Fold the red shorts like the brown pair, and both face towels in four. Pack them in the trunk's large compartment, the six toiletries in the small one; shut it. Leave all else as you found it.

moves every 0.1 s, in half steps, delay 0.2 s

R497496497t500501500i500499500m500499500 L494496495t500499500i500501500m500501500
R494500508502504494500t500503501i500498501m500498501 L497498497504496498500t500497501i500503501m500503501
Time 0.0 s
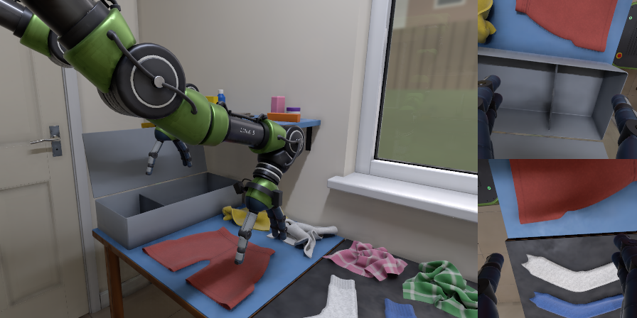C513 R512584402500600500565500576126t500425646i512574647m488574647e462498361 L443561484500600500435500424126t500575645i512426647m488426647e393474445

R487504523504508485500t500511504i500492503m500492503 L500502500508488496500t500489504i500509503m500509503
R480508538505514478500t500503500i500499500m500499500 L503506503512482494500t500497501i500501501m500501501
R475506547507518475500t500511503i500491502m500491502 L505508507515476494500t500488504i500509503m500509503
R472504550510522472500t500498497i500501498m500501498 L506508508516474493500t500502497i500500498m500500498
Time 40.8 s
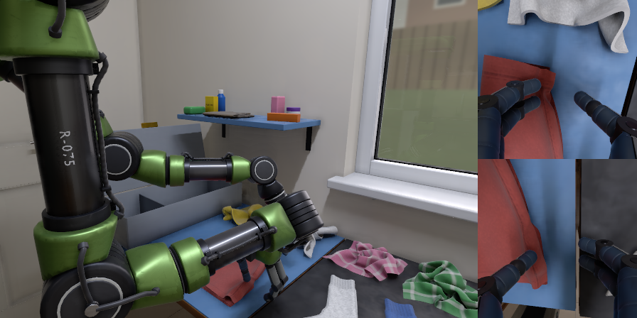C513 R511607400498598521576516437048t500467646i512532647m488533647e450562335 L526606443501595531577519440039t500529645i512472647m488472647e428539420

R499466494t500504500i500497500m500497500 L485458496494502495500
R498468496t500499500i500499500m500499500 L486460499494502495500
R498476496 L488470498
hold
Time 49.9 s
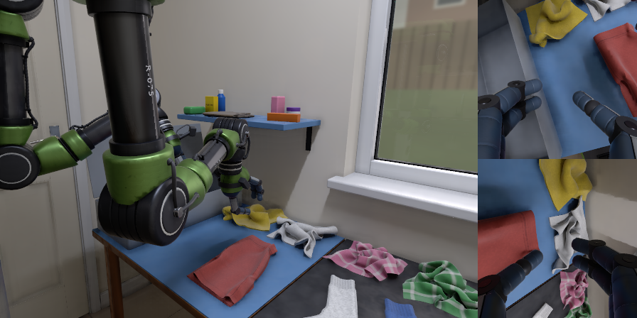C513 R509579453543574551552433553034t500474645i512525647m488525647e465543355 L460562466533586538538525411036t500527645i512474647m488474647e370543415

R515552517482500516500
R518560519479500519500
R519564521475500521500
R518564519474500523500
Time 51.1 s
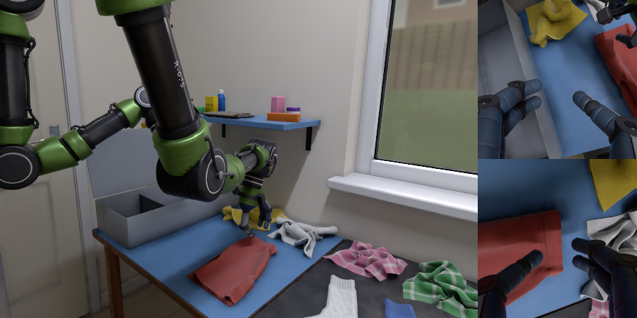C513 R514604459515597518567476570034t500474645i512525647m488525647e481534386 L461562466533586538538525411036t500527645i512474647m488474647e370543415

R502534501474500523500
R500528500478500521500
R498518499485500516500
hold
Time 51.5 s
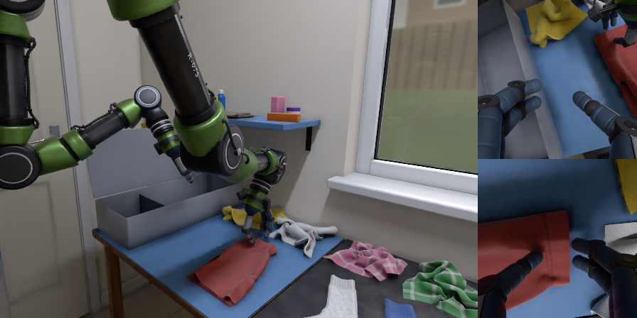C513 R515610460503600503569496572034t500474645i512525647m488525647e489525400 L461562466533586538538525411036t500527645i512474647m488474647e370543415

R498502496
hold
hold
hold
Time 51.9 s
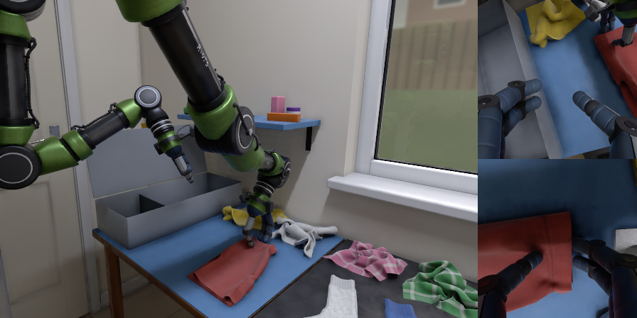C513 R514612460497600497569504572034t500474645i512525647m488525647e492520404 L461562466533587538538525411036t500527645i512474647m488474647e370543415

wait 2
R498502499
R498506499
R498508499
R500508497
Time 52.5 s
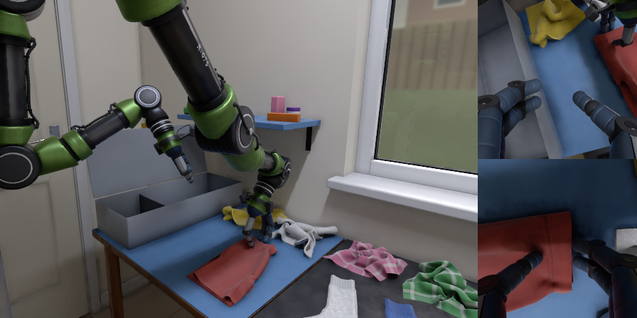C513 R514612460497600497569504572034t500474645i512525647m488525647e492520404 L461562466533587538538525411036t500527645i512474647m488474647e370543415

R498508496
R498508496
R500508497
Rt500499500
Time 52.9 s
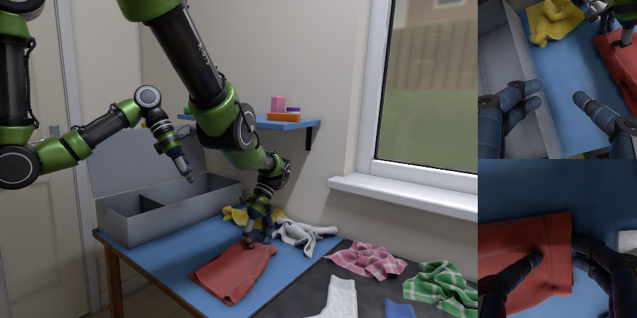C513 R514613460497600497569504572034t500474645i512525647m488525647e492519406 L461562466533586538538525411036t500527645i512474647m488474647e370543415

hold
R498504496
R498504496t500499501
hold
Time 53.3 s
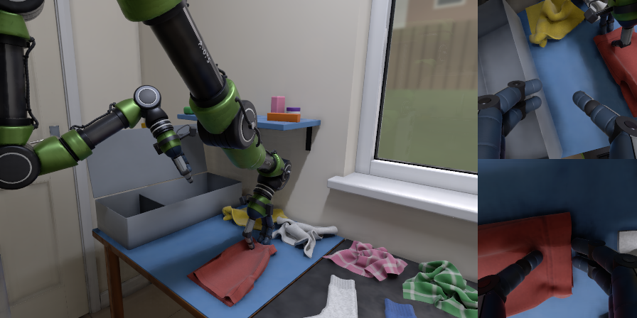C513 R514614460497600497569504572033t500474645i512525646m488524646e493518407 L460562466533586538538525411036t500527645i512474647m488474647e370543415

hold
Rm500501500
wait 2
Rt500502500i500498500m500498500
Rt500510497i500492498m500492498
Rt500518494i500486496m500486496
Rt500519493i500485495m500485495
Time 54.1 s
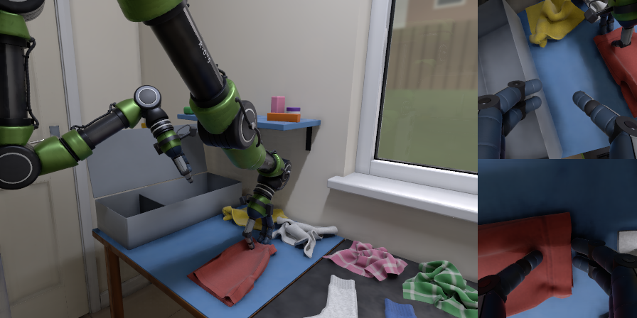C513 R514614460497600497569504572033t500474645i512524647m488524646e493518407 L460562466533586538538525411036t500527645i512474647m488474647e370543415

R500504497t500518493i500486495m500485495
Rt500509497i500491498m500491498
R497502497t500501501i500497500m500497500
R497502497t500496504i500500502m500500502
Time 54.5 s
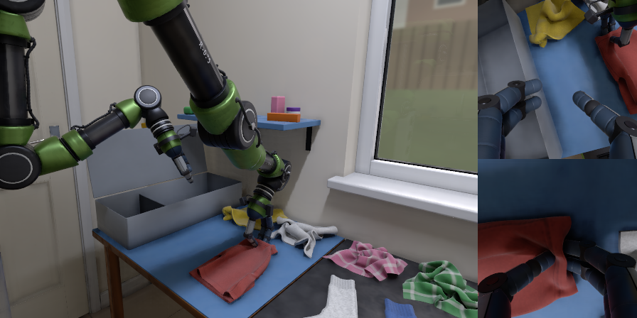C513 R514614460497600497569504572005t500491640i512512643m488513643e493518407 L461562466533587538538525411036t500527645i512474647m488474647e370543415

R497504497t500495504i500502502m500501502
Rt500494504i500502502m500502502
hold
Rt500494504i500501501
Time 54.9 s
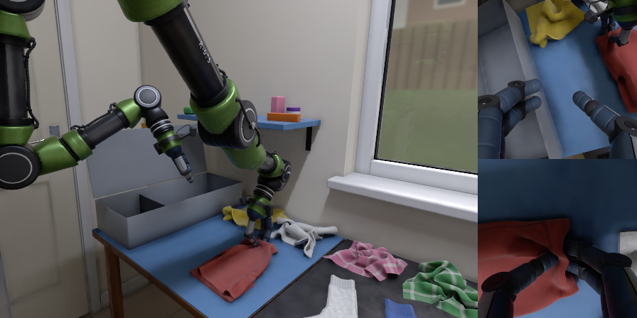C513 R514614460497600497569504572002t500492641i512511644m488512644e493517407 L460562466533586538538525411036t500527645i512474647m488474647e370543415

R497504495i500501501
Rt500492504i500503501m500503501
Rt500490504i500505501m500505501
Rt500489504i500506501m500505501
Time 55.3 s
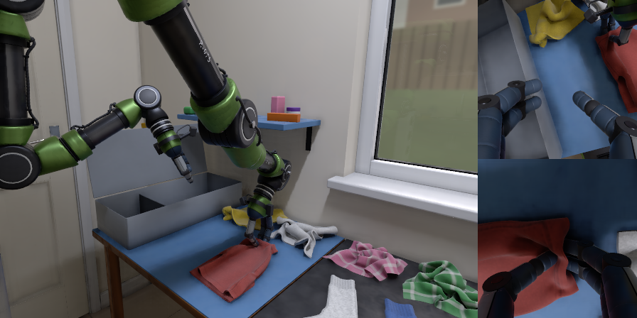C513 R515614460497600497569504572005t500491642i512513646m488513646e493517407 L461562466533586538538525411036t500527645i512474647m488474647e370543415

Rt500488504
R497504495t500487504i500504501
Rt500487504i500504500m500502500
Rt500487504i500502500m500501500
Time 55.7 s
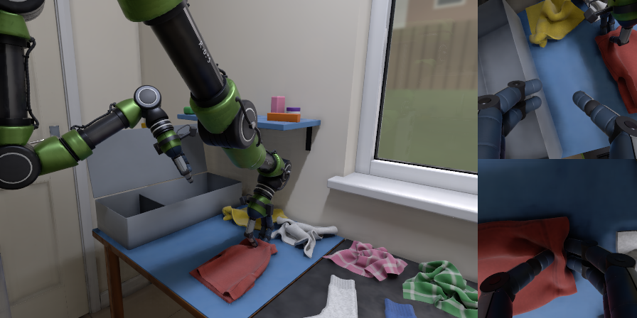C513 R515614460497600498569504572014t500486643i512518647m488518647e493517407 L460562466533586538538525411036t500527645i512474647m488474647e370543415

Rt500497501i500497499m500498499
Rt500506498i500492498m500493498
R496506492t500515495i500486496m500487496
Rt500520491i500483493m500484494
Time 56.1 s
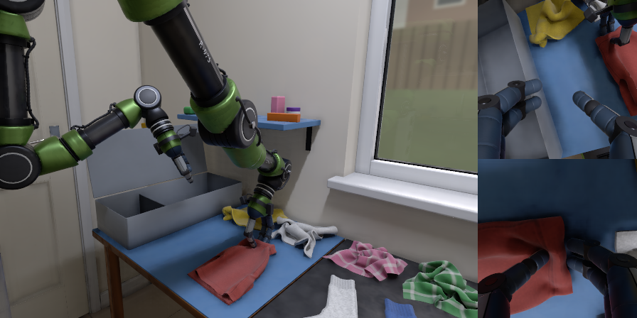C513 R515614460497600497569504572017t500483644i512517646m488517646e493517407 L460562466533586538538525411036t500527645i512474647m488474647e370543415

Rt500521489i500482492m500483492
Rt500514493i500488495m500488495
R498502499t500509496i500491497m500492497
R498502499t500507498i500494498m500494498
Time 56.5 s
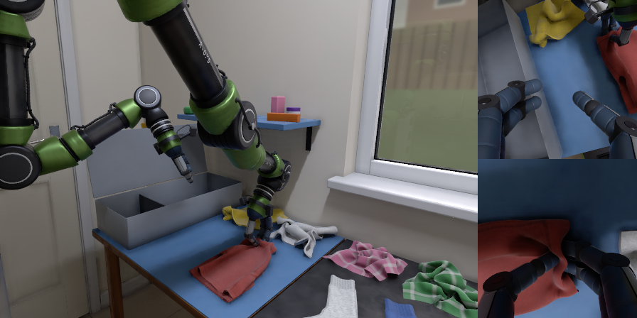C513 R514614459497600497569504572000t500494640i512508643m488508643e493518406 L461562466533587538538525411036t500527645i512474647m488474647e370543415

R498504499t500505499i500495499m500495499
Rt500503500i500497500m500497500
Rt500502501i500498500m500498500
Rt500500501i500499500m500499500
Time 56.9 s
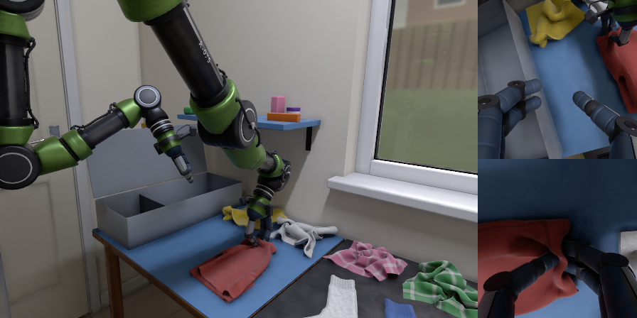C513 R514614460497600497569504572000t500493641i512508644m488509644e493517407 L460562466533586538538525411036t500527645i512474647m488474647e370543415

Rt500504499i500495498m500495498
Rt500506498i500494498m500494498
Rt500512494i500489495m500489495
R498504496t500519489i500483492m500483492
Rt500520488i500482491m500482491
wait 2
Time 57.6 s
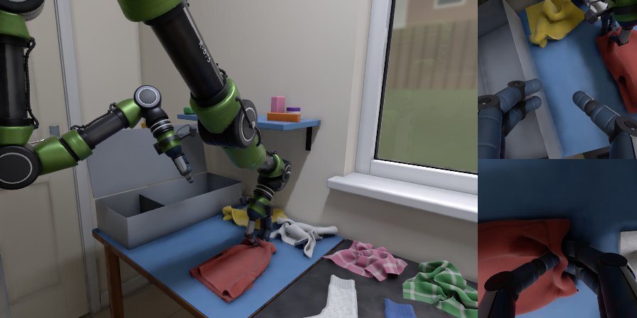C513 R514614460497600497569504572000t500494641i512507644m488508644e493518407 L460562466533586538538525411036t500527645i512474647m488474647e370543415

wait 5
R497496497506500492500
R495486496513502487500
R493476492519502482500
R492466491523502478500
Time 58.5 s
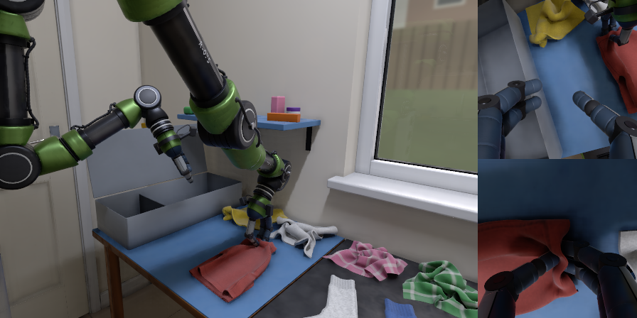C513 R514614460499600498569502572000t500494641i512507644m488507644e491522403 L461562466533587538538525411036t500527645i512474647m488474647e370543415

R489460488525500476500
R487456487526500475500
R485452483529500474500
R482450481530500473500
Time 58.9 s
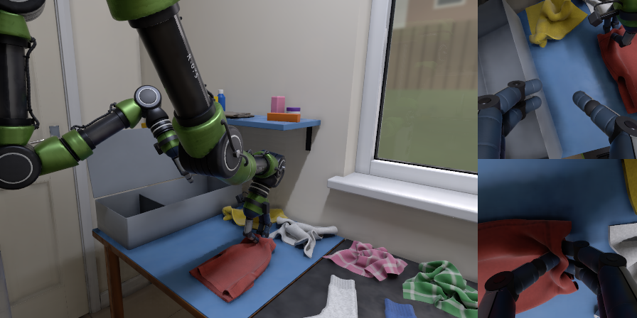C513 R514609459510599510569486571000t500495641i512507644m488507644e482533388 L461562466533587538538525411036t500527645i512474647m488474647e370543415

R477448474530500473500
R473446470529500474500
R469450465527500476500
R468454464526500477500
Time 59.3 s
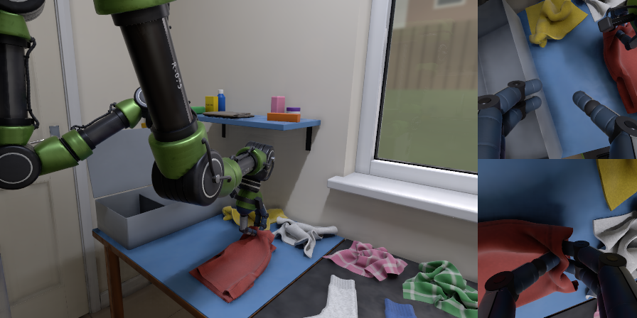C513 R512603457521595524566468568000t500495641i512507644m488507644e475539377 L461562466533587538538525411036t500527645i512474647m488474647e370543415

R466462462525500479500
R463466463522500479500
R465472461519500482500
R465476464517500485500
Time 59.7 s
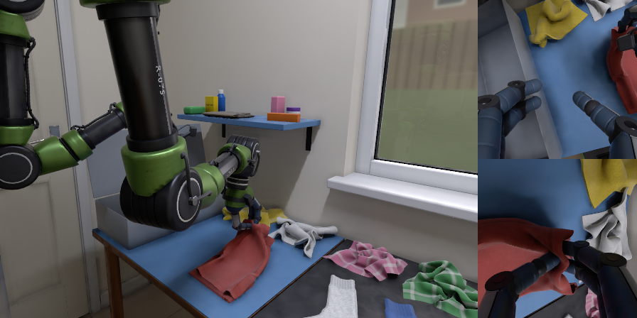C513 R507595452533587537561450562000t500495641i512507644m488507644e468543362 L461562466533587538538525411036t500527645i512474647m488474647e370543415

R476484473512500489500
R484490485
hold
hold
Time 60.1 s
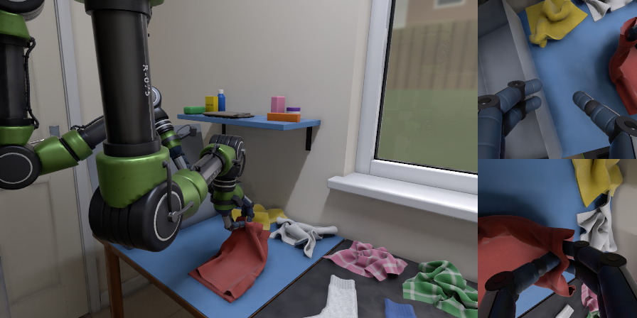C513 R503591446540580545556440557000t500495640i512507644m488507644e463544350 L461562466533586538538525411036t500527645i512474647m488474647e370543415

hold
hold
R489494486504500498500
R479490475508500493500
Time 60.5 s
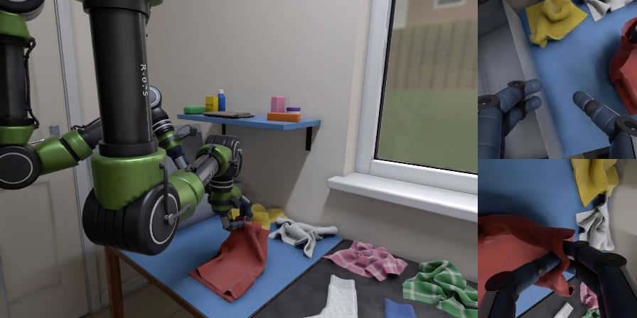C513 R502591446541579546555438556000t500495640i512507644m488507644e462544348 L461562466533587538538525411036t500527645i512474647m488474647e371543415

R471488463510500490500
R466488459512500489500
R463492454513498490500
R461496453513498490500
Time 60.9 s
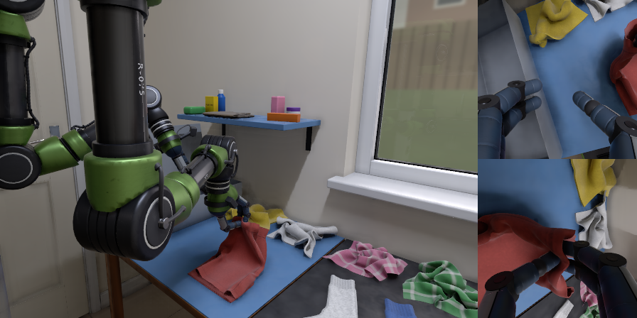C513 R499590442543576549554435554000t500495640i512507644m488508644e460543340 L461562466533587538538525411036t500527645i512474647m488474647e370543415

R459504452512500492500
R458510450510500490500
R459520449509500492500
R459526449509500492500
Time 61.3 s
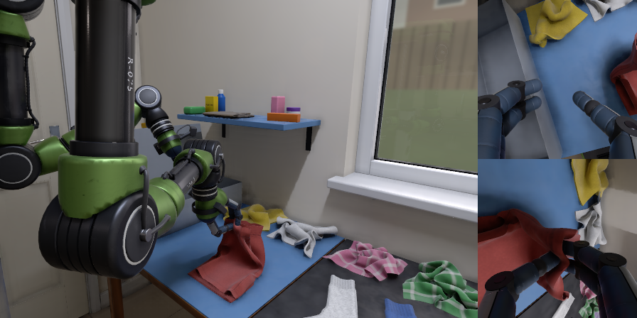C513 R494589435547570554550429549000t500495640i512507644m488508644e458541328 L461562466533587538538525411036t500527645i512474647m488474647e371543415

R461530450508500493500
R463532454507498495500
R466536457
R467538461
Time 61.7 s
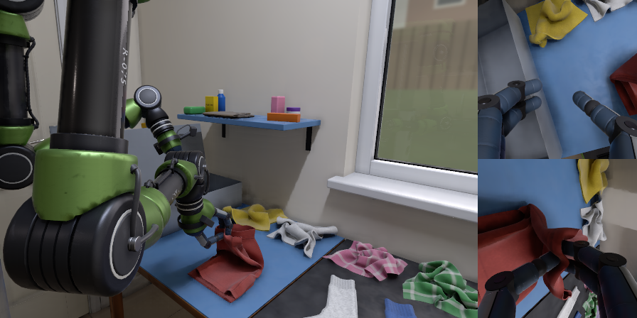C513 R488593427550565557547424546000t500495640i512507644m488508644e460538317 L461562466533587538538525411036t500527645i512474647m488474647e371543415

R471542463501500498500
R474542469
R477542471
R480540474
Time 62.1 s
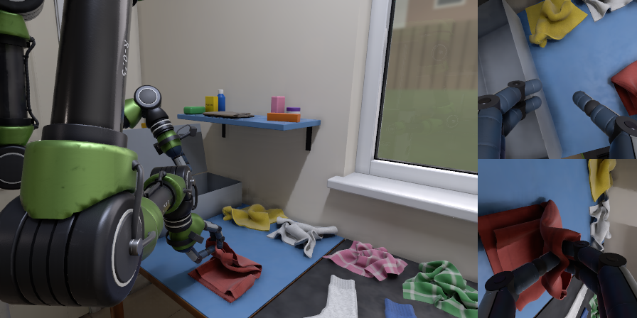C513 R483598422550564558546423545000t500495640i512507644m488508644e462536312 L461562466533586538538525411036t500527645i512474647m488474647e371543415

R487528481
hold
hold
hold
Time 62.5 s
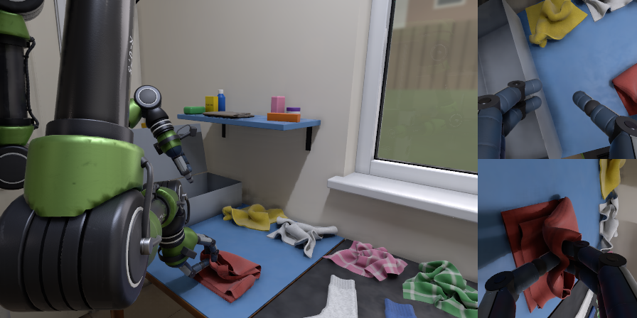C513 R481605418550564558546423545000t500495640i512507644m488508644e465535310 L461562466533586538538525411036t500527645i512474647m488474647e371543415

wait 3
R492502501499500502500
R486504501496500502500
R479504504495500503500
R479504504493500505500m500483492
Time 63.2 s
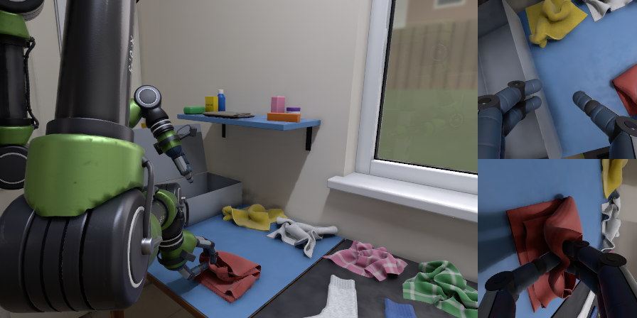C513 R480605417550564558546423545000t500495640i512507644m488508644e465535310 L461562466533586538538525411036t500527645i512474647m488474647e371543415

Rt500511494i500490495m500490495
R490502502t500496502i500503500m500503500
R494500501t500484505i500513502m500512502
Rt500482505i500514502m500514502
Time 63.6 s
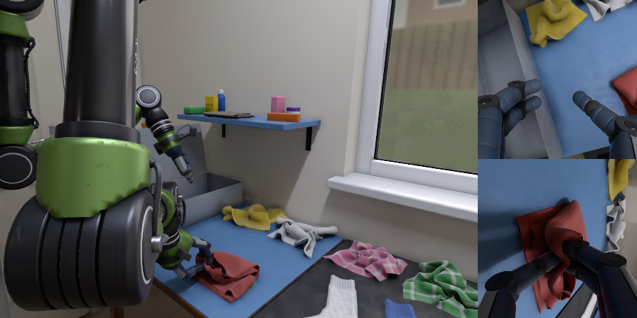C513 R477606418548567556548426547000t500495641i512508644m488508644e466536311 L461562466533586538538525411036t500527645i512474647m488474647e371543415

Rt500484504i500512502m500512502
Rt500494501i500506501m500506501
Ri500502501m500502501
R498500499i500501500
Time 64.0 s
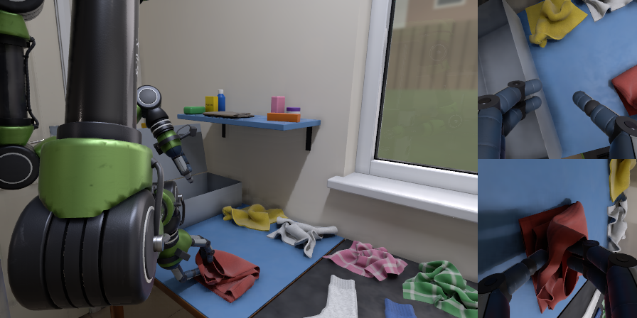C513 R477606418548567556548426548026t500477646i512521646m488521646e467536312 L461562466533586538538525411036t500527645i512474647m488474647e371543415

R492502491497500503500
R484504485492500507500
R478504477488500511500
R473502473486500511500
R470500468488500511500
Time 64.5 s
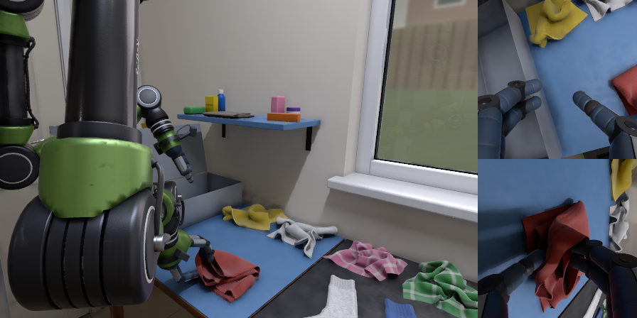C513 R475607417547569555549428549027t500477646i512522646m488522647e467535311 L461562466533586538538525411036t500527645i512474647m488474647e371543415

R467498465491500508500
R466496462493500505500
R468494464496502505500
R474488469502504504500
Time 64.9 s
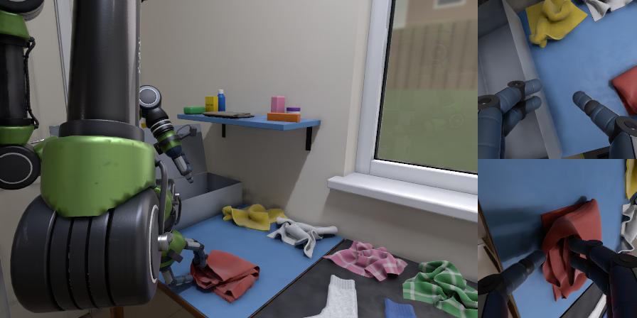C513 R472607412543575551553433553027t500477646i512522646m488522647e468535310 L461562466533586538538525411036t500527645i512474647m488474647e371543415

R481482472507508503500
R491474472512510502500
R497466475514510501500
R502460476516510500500
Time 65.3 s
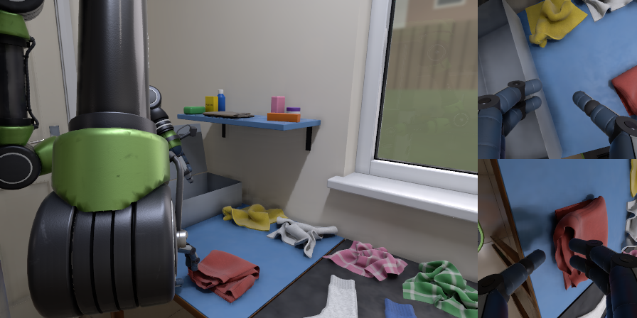C513 R467605406543575550555434551027t500477646i512522646m488522647e475532306 L461562466533586538538525411036t500527645i512474647m488474647e371543415

R506460479513510500500
R504470485
R503482493506504499500
hold
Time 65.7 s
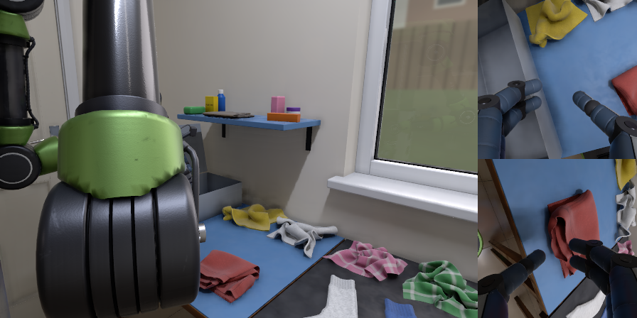C513 R468599403545572553558431543027t500477646i512522646m488522647e479528301 L461562466533586538538525411036t500527645i512474647m488474647e371543415

hold
hold
hold
hold
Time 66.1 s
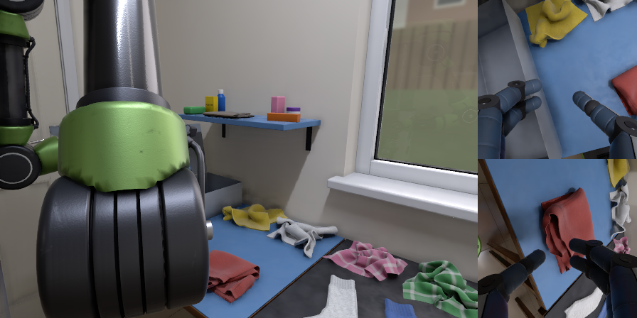C513 R468598402546571554559430541027t500477646i512522646m488522647e479528300 L461562466533586538538525411036t500527645i512474647m488474647e371543415

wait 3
R507502508493496502500t500496500i500503500m500503500
R514504514487494503500i500504500m500504500
R521504522482490506500t500493500i500507500m500507500
R522506523481490508500t500497500i500503500m500504500
R525508526478488508500t500492500i500508500m500508500
